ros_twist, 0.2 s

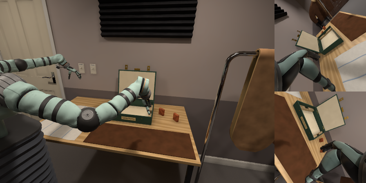R 480 -618 318, 5 -33 -94, 93 36 -7, 81, tips 13 -10 103, 18 89 104, 3 90 105. L 658 204 354, 7 4 -100, -56 83 0, 81, tips 13 10 103, 18 -89 104, 3 -90 105. Base. Camera -174 -851 703, 84 40 -37, 44 -90 1

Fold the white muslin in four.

right_twist: {linear: {x: 0.201, y: 0.348, z: -0.015}, angular: {x: 0.34, y: -0.19, z: 0.48}}
right_gripper: {position: 0.081}
right_thumb: {thumb_x: 0.000, thumb_y: 0.000, thumb_z: 0.000}
right_index: {index_x: 0.000, index_y: 0.000, index_z: 0.000}
right_middle: {middle_x: 0.000, middle_y: 0.000, middle_z: 0.000}
left_twist: {linear: {x: 0.000, y: 0.000, z: 0.000}, angular: {x: 0.00, y: 0.00, z: 0.00}}
left_gripper: {position: 0.081}
left_thumb: {thumb_x: 0.000, thumb_y: 0.000, thumb_z: 0.000}
left_index: {index_x: 0.000, index_y: 0.000, index_z: 0.000}
left_middle: {middle_x: 0.000, middle_y: 0.000, middle_z: 0.000}
cmd_vel: {linear: {x: 0.000, y: 0.000}, angular: {z: 0.00}}
